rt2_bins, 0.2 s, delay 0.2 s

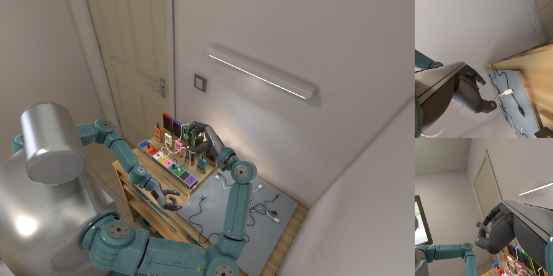R 397 -179 1334, -46 84 -27, 71 54 46, 4, tips 17 33 107, 18 58 108, 7 45 63. L 383 -163 909, 71 -51 -48, 60 80 3, 32, tips 15 -14 124, 15 -79 125, 6 -43 75. Base. Camera 30 -517 1843, 58 39 -71, 63 -77 9

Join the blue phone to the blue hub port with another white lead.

0 128 128 125 128 128 128 255 128 128 128 128 128 128 128 128 128 131 124 123 141 148 123 170 128 128 128 128 128 128 128 128 128 128 128 128
